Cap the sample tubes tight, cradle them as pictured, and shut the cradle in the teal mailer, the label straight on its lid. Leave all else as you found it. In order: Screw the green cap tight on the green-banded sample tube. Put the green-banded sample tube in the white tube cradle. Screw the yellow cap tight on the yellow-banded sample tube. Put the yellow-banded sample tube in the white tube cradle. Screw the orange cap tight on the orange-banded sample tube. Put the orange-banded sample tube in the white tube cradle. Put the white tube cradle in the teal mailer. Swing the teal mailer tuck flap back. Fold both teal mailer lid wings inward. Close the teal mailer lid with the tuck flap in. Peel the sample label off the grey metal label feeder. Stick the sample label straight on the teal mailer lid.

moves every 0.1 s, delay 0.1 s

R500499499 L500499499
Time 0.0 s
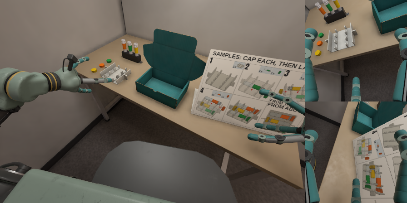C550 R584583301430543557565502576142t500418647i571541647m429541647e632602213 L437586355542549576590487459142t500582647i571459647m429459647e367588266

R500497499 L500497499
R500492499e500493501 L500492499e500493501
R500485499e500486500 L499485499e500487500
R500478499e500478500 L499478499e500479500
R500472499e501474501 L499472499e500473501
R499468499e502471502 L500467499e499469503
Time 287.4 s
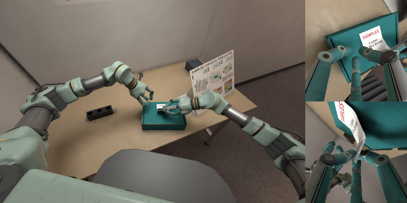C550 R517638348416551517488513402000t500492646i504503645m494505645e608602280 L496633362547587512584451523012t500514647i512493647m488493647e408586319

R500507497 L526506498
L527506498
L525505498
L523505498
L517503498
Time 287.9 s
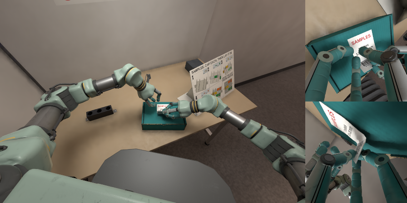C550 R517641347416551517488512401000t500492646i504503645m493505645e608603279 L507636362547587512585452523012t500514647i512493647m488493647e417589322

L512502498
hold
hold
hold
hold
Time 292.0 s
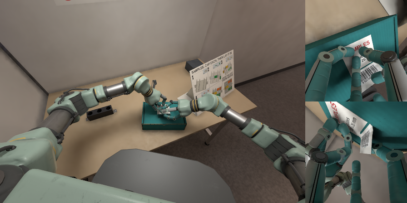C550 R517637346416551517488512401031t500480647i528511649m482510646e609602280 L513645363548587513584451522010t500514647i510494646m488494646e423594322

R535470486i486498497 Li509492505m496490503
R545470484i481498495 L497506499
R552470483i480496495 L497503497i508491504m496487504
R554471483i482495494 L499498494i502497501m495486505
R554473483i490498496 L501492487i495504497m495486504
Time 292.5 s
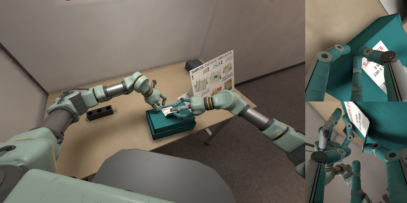C550 R531626341416551517487512402025t500480647i520509647m483510646e620595273 L513645363547587513584451522016t500514647i518488650m489496645e422594322

R553474483i494501498 L503491480i494506496m494487504
R549474483i497502500 L506493473i495505497m493491503
R544477484i501502501 L508495469m495493502
R534482488i503502501 L508498470m495499502
R523488492i504502502 L507499476m496501501
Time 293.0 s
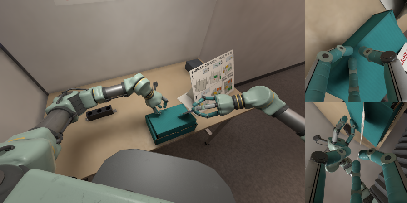C550 R553616334416551517487512402019t500480646i510508644m483510646e632586260 L514643355547587513584451522017t500514647i513493647m487484648e421594322

R512493496i504501502 L504502485m496503501
Ri504501502 L502504493m497503500
Ri504500501 L500508497m499502500
R499499499 L500511499m498502501
Ri503500500 L500511499m497502501
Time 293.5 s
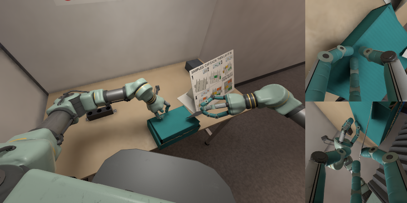C550 R559613333416551517488512401023t500480646i516510646m483510646e635583257 L516643349547588513585452523014t500514647i513493647m488489647e421596321

Ri502500500 L500511499m495500503
hold
Ri501500501 Lm492496505
L501506500m490493506
Ri499500500 Lm489492507
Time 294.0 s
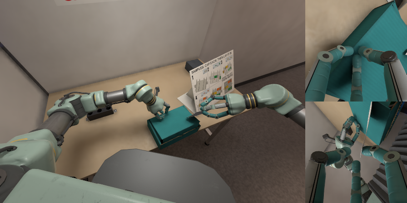C550 R560613333416551517488512401025t500480646i519510647m483510646e635583258 L516646349547587512585451522008t500514647i513493647m493498643e422597321

Ri499500500 Lm488490507
Lm487489507
Ri499500500 Lm486488508
Lm485486508
R499498500 L501504499m484485508
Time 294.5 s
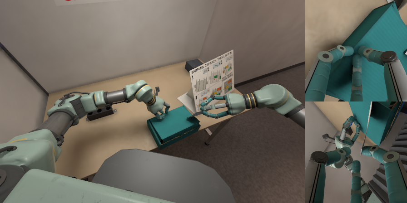C550 R559613333416551517488512401025t500480646i518510647m483510646e635583257 L516646349547587512584451522008t500514647i513493647m492498644e422597321

R499497502i499500499 L501501499m483485508
R497496504 L501496498m483484508
R496494507 L501491497m482484508
R494492509 L501486495
R492490511 L501483494
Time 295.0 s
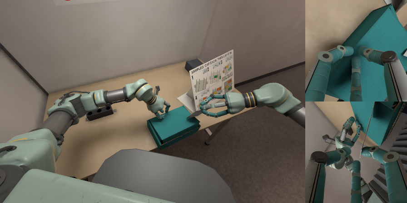C550 R559612334416551517488512401024t500480646i517510646m483510646e634583258 L517644349547587513584451522013t500514647i513493647m487492647e421596321

R490491513 L503483489
R489491516 L506484485m499500500
R488492518 L509486478m510509496
R487492520500500500500i500500501 L511489474m512511495
R487493519 L512491471m510508496
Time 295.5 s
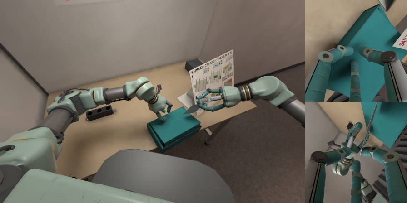C550 R555609340416551517488512401024t500480646i517510646m483510646e631583265 L519638344547587513585452523021t500514647i513493647m477484651e422593322

R488493517 L513492471m505504497
R491494512 L512492472
R493495508 L511493474m501501499
L508494480
L505496486
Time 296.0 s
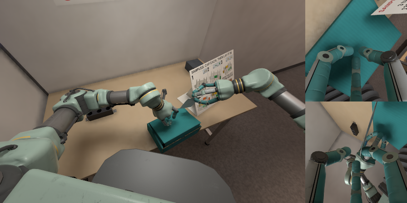C550 R551607347416551516488512401024t500480646i517510647m483510646e627582272 L525635332547587513584452523013t500514647i513493647m487493646e428594324

L502497492
Ri501500499
hold
L499499499
hold
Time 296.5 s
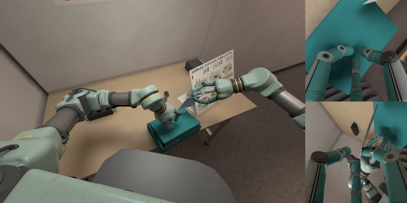C550 R551607348416551516488512401024t500480646i517510646m483510646e626582272 L526634329547588512585452523013t500514647i513493647m487493646e429594324

hold
hold
hold
R498499499
hold
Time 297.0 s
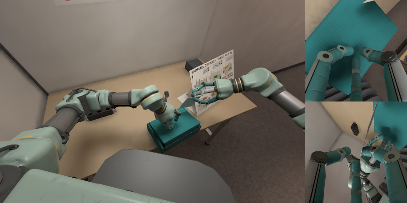C550 R551607348416551517488512401024t500480646i518510646m483510646e626582272 L526634329547587512585452523013t500514647i513493647m487493646e429594324

Ri499499501
hold
hold
hold
hold
hold
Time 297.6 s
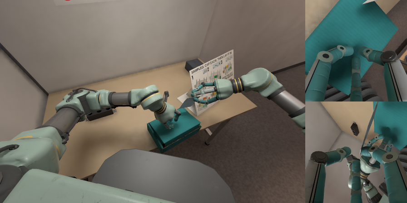C550 R550607348416551517488512401024t500480646i517509647m483510646e626582272 L526634329547587512585452523013t500514647i513493647m487493646e429594324

Ri500501499 L500501497
L500503495
L501508492
L501511490
Ri501500500 L501513491
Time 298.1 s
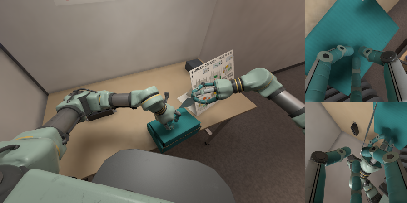C550 R550607348416551517488512401024t500480646i517510646m483510646e626582272 L526635328547587513585452522013t500514647i513493647m487493646e429595323

L500513494
L500513497
L499514499
L499514500
Ri500500501 L499513501m500498501
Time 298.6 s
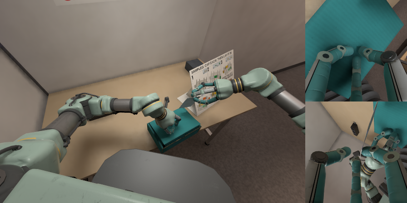C550 R551607348416551517488512401024t500480646i518510646m483510646e626582273 L527641326547588512585452523012t500514647i513493647m488495646e429599321

L498511500m500498502
L498510500m500497502
L498506501
L497503503500501500500
L495501507500503500500i501498501
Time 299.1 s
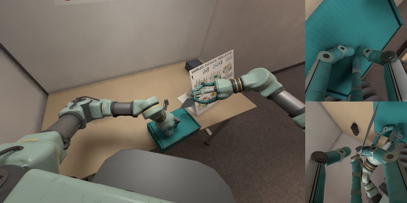C550 R550607348416551517488512401024t500480646i518510647m483510646e626582273 L526646326547587512584451522011t500514647i511494646m488495647e429601320

L493501513500505500500m500496501
Ri499500499 L490501518500507500500m501495500
L489501521500508500500i503497502m501494501
L488501521501509500500m501493501
L488501521501509500500i504496502e493494501
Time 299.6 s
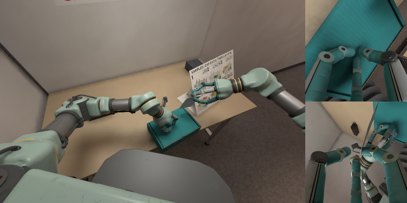C550 R550607348416551517488512401024t500480646i517510646m483510646e626582273 L524646331548587508586451516010t500514647i510495645m488496646e426599320

L487501521501509501500i505496503m501493501e493493502
L487501521500509501500m501492501e495493502
Ri501500500 L488501521500509500500i506495503
L489502519500508500500m500492501
L491502515500506500500m500492501
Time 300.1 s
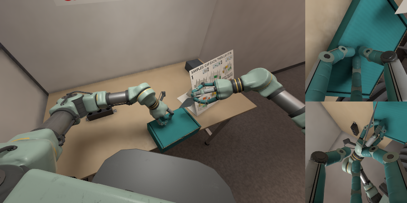C550 R551607348416551517488512401024t500480646i517510646m483510646e626582273 L519646341549587502587451503010t500514647i510495646m488494646e422595322

L493502510500504500500i506494503m500492502
L495502506i507494503m500491502
Li507493504
Li507493504m500491502
hold
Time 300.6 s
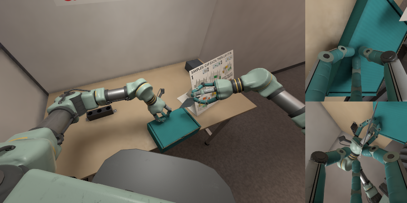C550 R551607348416551517488512401024t500480646i518510646m483510646e626583273 L518646344549587499587451499011t500514647i511494646m488494646e422594322

Ri500500501 Li508493504
Lt500504500i512490504m496488502
L498501501t500513500i521485503m487483502
L498498501t500520500i532479501m477478501
L498493499t500524500i540474498m466473499
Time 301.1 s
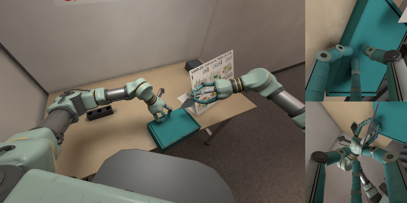C550 R550607348416551517488512401024t500480646i518510647m483510646e626583273 L518645344549587499587451499026t500523647i518490646m485489645e422594322

L498487497t500519500i523487498m464473498
Ri499499499 L498483494i503500499m468477496
L498482492501501501500i493506501m477484496
L498484487501501502500m496501500
L496490482500501503500m511512504
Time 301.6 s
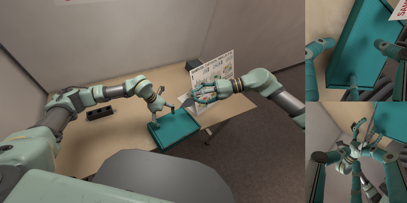C550 R551607348416551517488512401024t500480646i517509646m483510646e627582272 L517640343548588499588452499093t500545647i543475647m444461642e421591323

L495496475500501504500m515515504
L494499472500501504500m512511503
Ri501501500 L493500471500501504500
L493501471500501504500m503502500
L493502470499501504500
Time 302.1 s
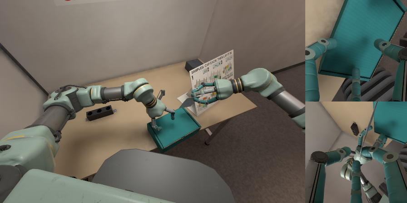C550 R551607348416551517488512401024t500480646i517510646m483510646e626582272 L515639332543590499590457498077t500546647i540477647m459476647e420590323

L493502470499501505500
L493502470499501505500
L493501470500501505500
L494501471500501504500
L493501470500501504500
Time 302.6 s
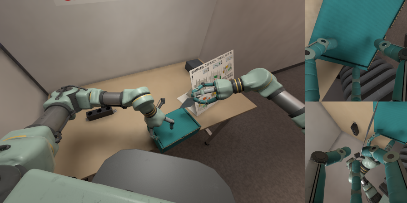C550 R550607348416551517488512401024t500480646i518510646m483510646e626582272 L512640320537593498593463497076t500546647i540477647m460477646e420590323

L493502470499501504500
L493502470499501505500
Ri499500500 L493502470499501505500
L493501471500501505500
L493501472500501504500
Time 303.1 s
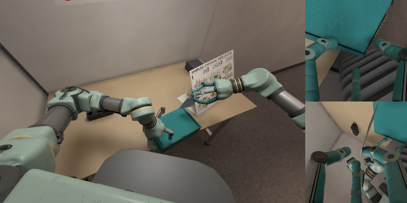C550 R551607348416551517488512401024t500480646i517510646m483510646e626582272 L509642308531595497595469496076t500546647i540477647m460477646e423590324

L494501474500501504500
L495501480
L496501485500501502500
hold
hold
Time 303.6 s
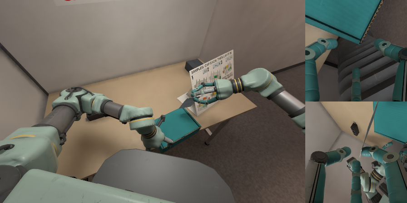C550 R550607348416551517488512401024t500480646i517510646m483510646e626582273 L507642299526596496596474495076t500546647i540477647m460477646e426591324

Ri500500501
hold
hold
Ri500499500
hold
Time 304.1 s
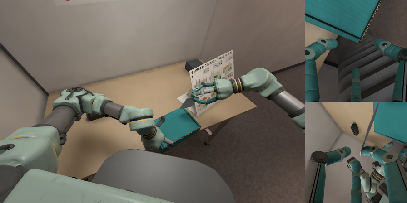C550 R550607348416551517488512401024t500480646i517510647m483510646e626582273 L507642299526596496596474494076t500546647i540477647m460477646e426591324

hold
hold
Ri500500499
L499500499
L499503499
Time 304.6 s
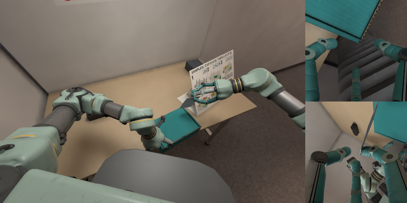C550 R550607348416551517488512401024t500480646i517509647m483510646e626582273 L507642299526596496596474494076t500546647i540477647m460477646e426591324

L498510499
L498517498
L498524498
Ri500501500 L498528498
L498527499
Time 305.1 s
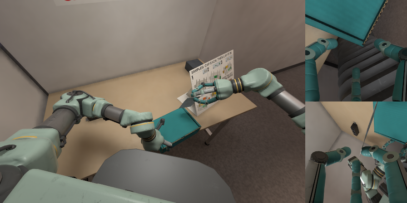C550 R550607348416551517488512401024t500480646i517510646m483510646e626582273 L507649298526597496596474494076t500546647i540477647m460477646e425594323

L498522499
L498514503500500500500
L497507506
L496502510
L495500512500501500500
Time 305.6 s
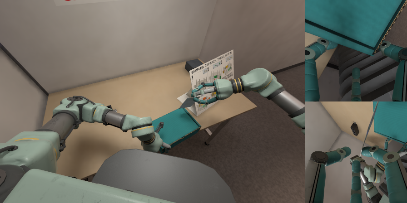C550 R551607348416551517488512401024t500480646i517510646m483510646e626582273 L506657300526597496596474494076t500546647i540477647m460477646e423599320

L493499515500503500500
Ri501500500 L492499517500504500500
L491499519500505500500
L490499520500505500500
L490499520500505500500t500501500
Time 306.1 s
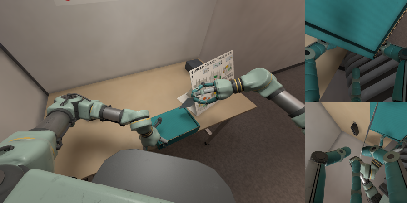C550 R551607348416551517488512401025t500480646i518510646m483510646e626582273 L503657307525597494596474490076t500546647i540477647m460477646e420596320

Ri500499500 L491498520501505500500
L490499520500505500500
Ri499499500 L491499520500505500500
L490499520500505500500
L491498520500505500500
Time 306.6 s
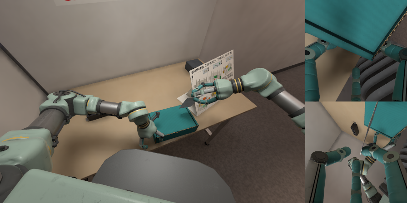C550 R550607348416551517488512401024t500480646i518509646m483510646e626582273 L500657316525597493595474482077t500547647i540477647m460477646e415592320

L490498520500505500500
Ri500501500 L491498520500505500500t500499499
L491499520500505499500
L491499519500505499500
L492499515500504500500
